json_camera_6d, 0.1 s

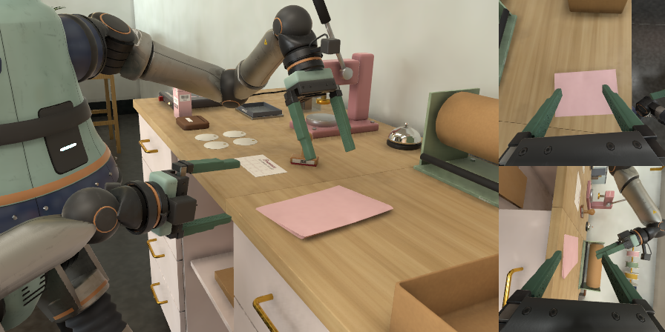R -35 40 724, 67 -8 74, 16 -95 -26, 80. L 138 -30 796, 27 96 -10, -83 18 -52, 80. Camera 1239, 1 -94 -35
{"right": {"position": [-0.035, 0.040, 0.724], "rotation": [-0.723, -0.290, 0.627, 0.161, -0.953, -0.255], "gripper": 0.080}, "left": {"position": [0.138, -0.030, 0.796], "rotation": [0.484, -0.221, -0.847, -0.833, 0.182, -0.523], "gripper": 0.080}}

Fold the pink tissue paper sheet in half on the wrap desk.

{"done": true}
